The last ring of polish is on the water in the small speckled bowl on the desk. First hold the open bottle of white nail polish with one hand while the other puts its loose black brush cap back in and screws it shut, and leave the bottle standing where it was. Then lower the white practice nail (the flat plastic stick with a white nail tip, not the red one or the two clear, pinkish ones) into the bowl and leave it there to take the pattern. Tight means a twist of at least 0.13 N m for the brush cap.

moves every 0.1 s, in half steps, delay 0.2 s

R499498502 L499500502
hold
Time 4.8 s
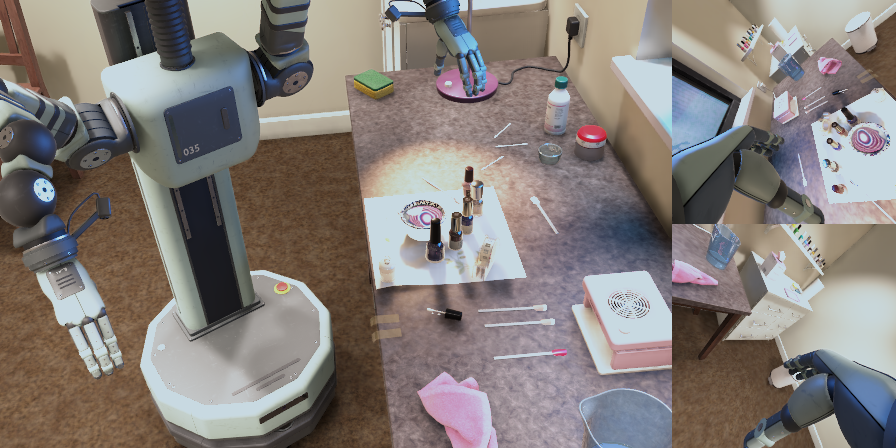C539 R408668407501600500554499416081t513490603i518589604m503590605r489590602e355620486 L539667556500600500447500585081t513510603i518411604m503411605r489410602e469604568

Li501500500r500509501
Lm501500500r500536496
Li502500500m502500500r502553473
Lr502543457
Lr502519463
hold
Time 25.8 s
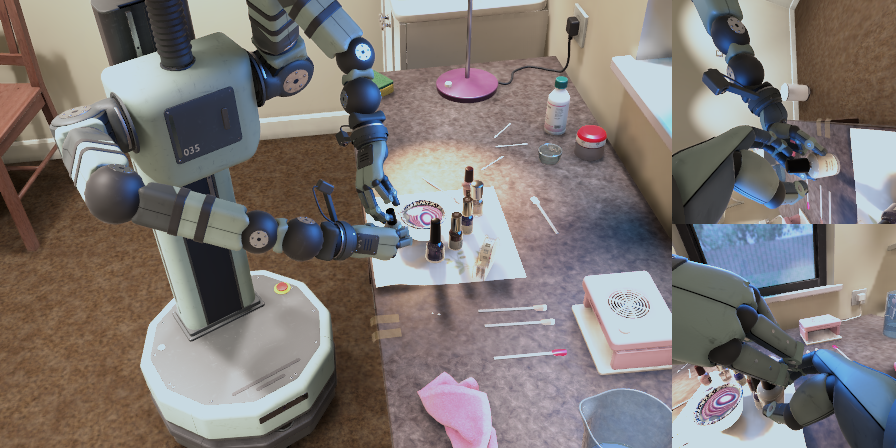C539 R507706496535553577591500459022t511520605i521555606m508554606r491536547e400658473 L505695499549585480535502594034t512484604i520438605m505437605r491466555e458604565

L499498497503466517500e503498507
L499496497503466517500e507498507
Rt504532488 L500496500502466516500
L500496500500466517500
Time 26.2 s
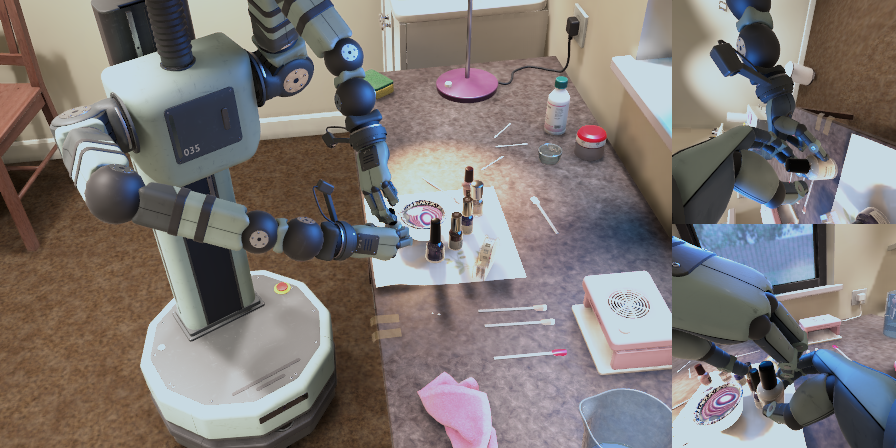C539 R507706496535553577591500459022t511520605i521555606m508554606r491536547e400658473 L505695499541591494509502600034t512484604i520438605m505437605r491466555e458603567

L500498500499466516500e512500501
L500498500497466515500
L502498501495466514500e505500496
L500498500494466513500
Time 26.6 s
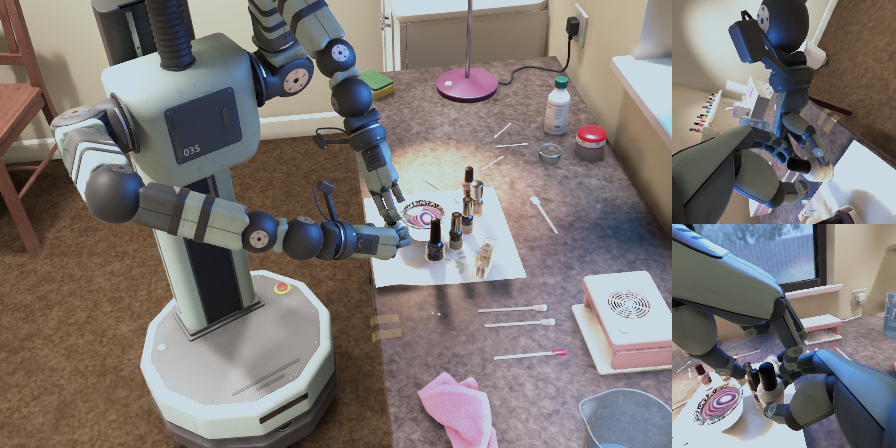C539 R507706496535553577591500459021t509520604i521554606m508555606r491536547e400658473 L505695499529596503482502598034t512484604i520438605m505437605r491466555e458603568

Rt507532488i496483494 L500498500492464512500
L501498503492464512500e505502496
L501498503492466512500e519500503
L502498501492466512500
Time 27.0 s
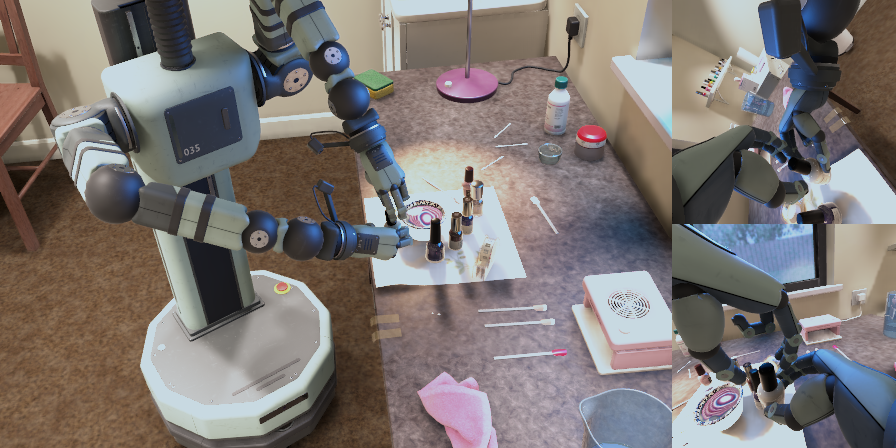C539 R507706496535553577591500459022t509520604i521554606m507554606r491536547e400658473 L505695499517598505454503589034t512484604i520438605m505437605r491466555e458603567

L502498501494466513500
L501496503494466513500
L501496503493468510500
L499498502494472508500
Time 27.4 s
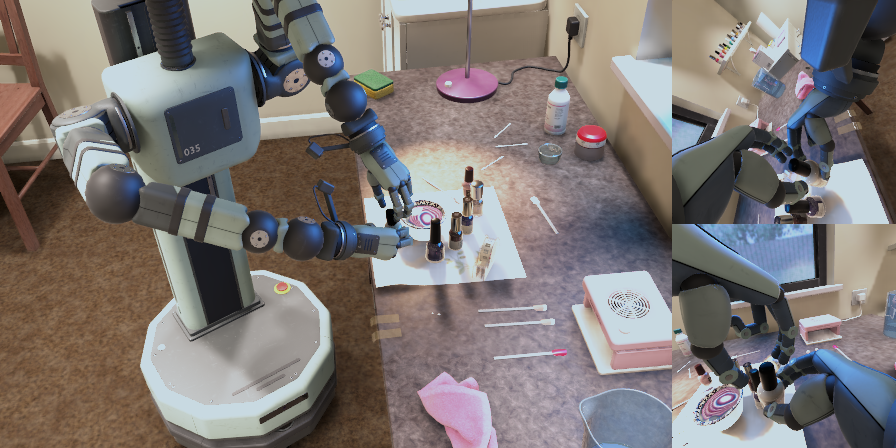C539 R507706496535553577591500459022t509520604i521555606m507554606r491536547e400658473 L505695499506600503432502573034t512484604i520438605m505437605r491466555e459604567

L499500502496480507500
L499498502497488505500
hold
hold
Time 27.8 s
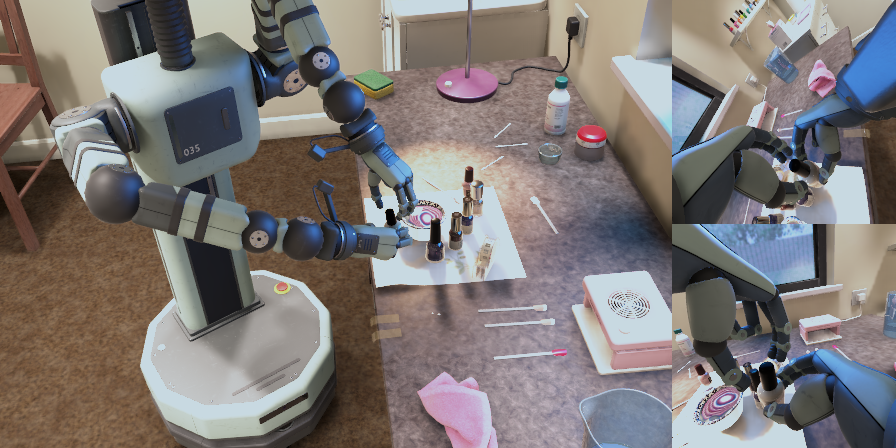C539 R507706496535553577591500459022t509520604i521555606m507554606r491536547e400658473 L505695499500600500421500562034t512484604i520438605m505437605r491466555e459604566

hold
hold
hold
Rt508532488m497483492 L501500503
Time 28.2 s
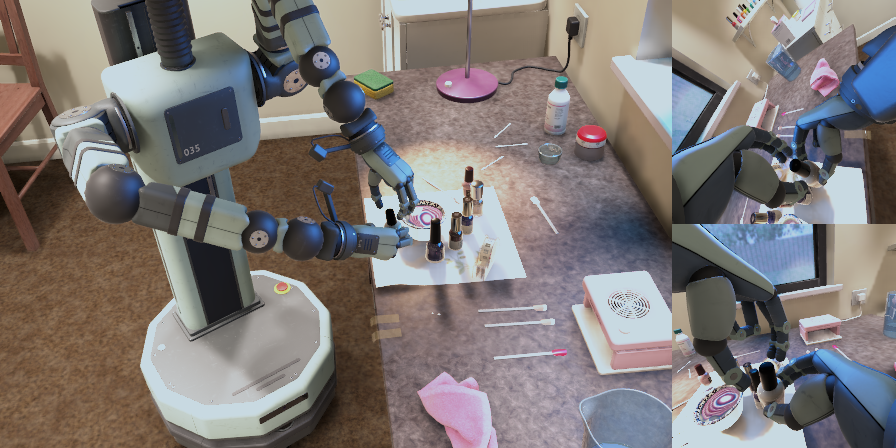C539 R507706496535553577591500459022t509520604i521555606m507554606r491536547e400658473 L505695499500600500421500561034t512484604i520438605m505437605r491466555e459604566

hold
hold
hold
Rt503532488m499485493 L492504497506510492500t500496500i500503500m500503500e502504489
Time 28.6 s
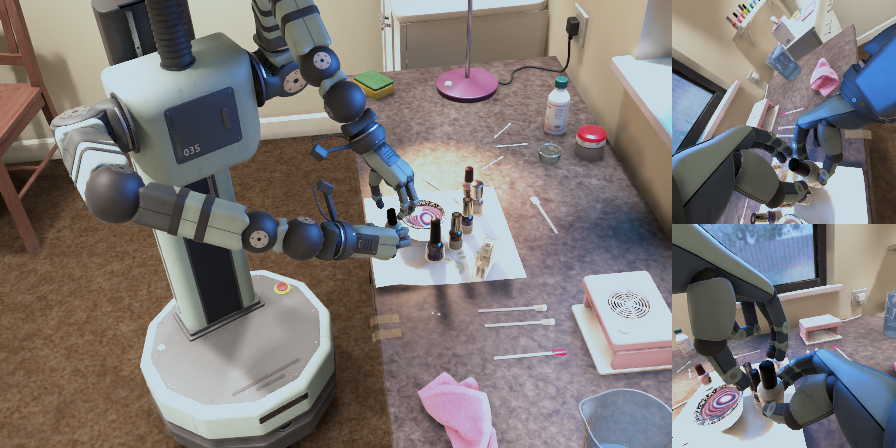C539 R507706496535553577591500459022t512520605i520555606m506554606r491536547e400658473 L506695499500600500421500561034t512484604i520438605m505437605r491466555e459604566

L489508495511518483500t500498500i500501500m500501500e501506484
L491506496509512487500t501492499i500503500m500503500r500500499e502506487
Lt500498500r500501500e502504494
Lt500496500i500504500m500505500
